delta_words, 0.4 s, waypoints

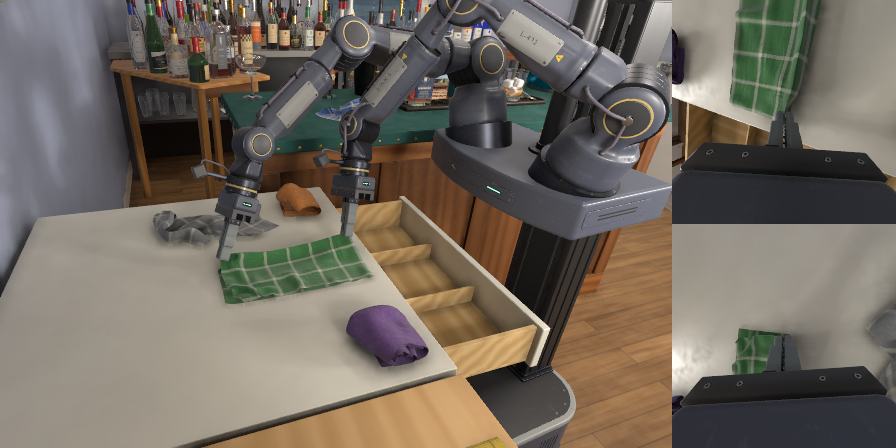R -201 482 720, -23 86 -46, -50 31 81, 2. L 45 480 825, -8 91 -40, -45 33 83, 2. Base. Camera 1301, 2 49 87, 100 -4 0

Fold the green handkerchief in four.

R left 8 down 15 away 18 tipnear 1 ccw 1 tipright 1 close 2 L left 8 down 17 away 18 tipnear 2 tipright 1 close 2 B500500500
